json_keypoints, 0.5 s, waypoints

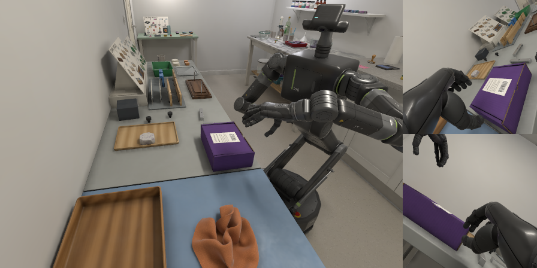R 407 -47 67, 84 -8 -53, 53 -5 85, 13, tips 16 33 124, 24 60 125, 6 61 125, -10 40 66, -21 39 59. L 555 155 196, 21 -38 -90, -42 79 -43, 69, tips 16 -4 124, 21 -89 125, 4 -89 125, -13 -89 122, -27 -91 109. Base. Camera 1078 614 590, -44 -71 -54, -85 52 1
{"right": {"points": [305.5, -36.8, 130.8, 398.1, -46.0, 53.4, 415.4, -47.8, 81.2], "thumb": [15.5, 32.7, 124.4], "index": [24.1, 60.4, 125.2], "middle": [6.1, 60.8, 125.3], "ring": [-10.1, 40.1, 65.7], "little": [-21.3, 38.6, 59.1]}, "left": {"points": [529.7, 200.8, 304.4, 535.7, 190.5, 176.9, 573.5, 119.4, 215.8], "thumb": [15.6, -4.1, 123.7], "index": [21.1, -88.5, 124.9], "middle": [4.0, -88.7, 125.0], "ring": [-12.8, -89.5, 121.6], "little": [-27.5, -90.5, 108.8]}, "base": [0.0, 0.0, 0.000]}

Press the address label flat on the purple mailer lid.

{"done": true}
